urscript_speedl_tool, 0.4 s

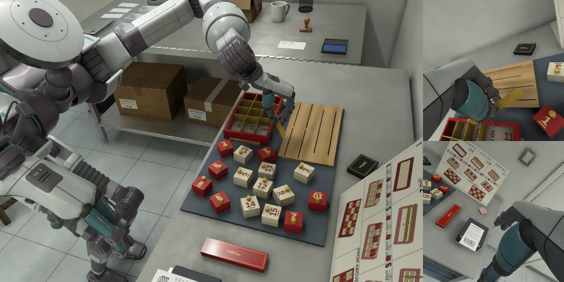R -259 481 346, -1 100 0, 93 1 -36, 119, tips 21 -14 152, 30 130 154, 6 130 155. L 148 667 868, 1 100 -1, -99 1 -12, 0, tips 21 -49 153, 34 -67 154, 9 -66 155. Base. Camera 765, -6 65 76, 100 9 0

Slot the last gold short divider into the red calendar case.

speedl(in_tool([0.000, 0.000, 0.000, 0.00, 0.00, 0.00]), a=5) # right
rq_move(0) # right
set_thumb([0.000, 0.000, 0.000]) # right
set_index([0.000, 0.000, 0.000]) # right
set_middle([0.000, 0.000, 0.000]) # right
speedl(in_tool([-0.075, 0.086, 0.001, 0.05, -0.04, -1.28]), a=5) # left
rq_move(255) # left
set_thumb([0.000, 0.000, 0.000]) # left
set_index([0.000, 0.000, 0.000]) # left
set_middle([0.000, 0.000, 0.000]) # left
set_base([0.000, 0.000, 0.000])
